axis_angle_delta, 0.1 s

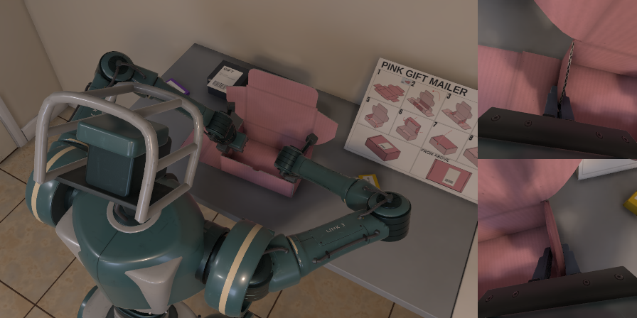R 510 -181 891, 52 -4 -85, -3 -100 3, 22. L 513 44 878, 41 -1 -91, -1 -100 0, 3. Base. Camera -262 -360 1964, 54 27 -80, 45 -90 0

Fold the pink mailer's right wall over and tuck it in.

right position: 0.0 -0.6 -0.8; rotation: -0.28 -0.86 -0.44 2.3; gripper: 1.2
left position: -0.1 0.1 -1.0; rotation: -0.17 0.87 -0.46 0.8; gripper: 0.0
base: 0.0 0.0 0.0
